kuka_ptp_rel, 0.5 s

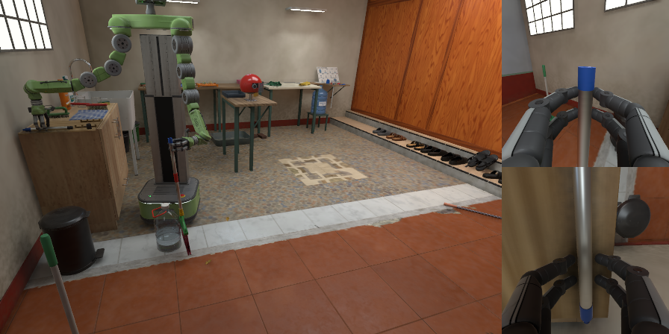R joints 64 27 27 36 35 -109 -44, 319 -680 846, 0 0 -100, 97 26 0, 28, tips 18 -22 147, 18 22 147, -18 22 146, -18 -22 146. L joints 31 11 -3 36 129 -97 -18, 495 164 785, 71 -71 -1, -71 -71 -1, 14, tips 18 15 146, 18 -15 147, -18 -16 146, -18 15 145. Torso joints 773. Base. Camera 2139 560 1347, -92 5 -39, 4 100 2

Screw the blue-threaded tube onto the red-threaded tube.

R: GRIP(3.9)
R: SET_thumb({thumb_x 0.0, thumb_y 3.6, thumb_z 0.1})
R: SET_index({index_x 0.0, index_y -6.0, index_z 0.1})
R: SET_middle({middle_x 0.0, middle_y -4.6, middle_z 0.1})
R: SET_ring({ring_x 0.0, ring_y 7.8, ring_z 0.2})
L: GRIP(0.6)
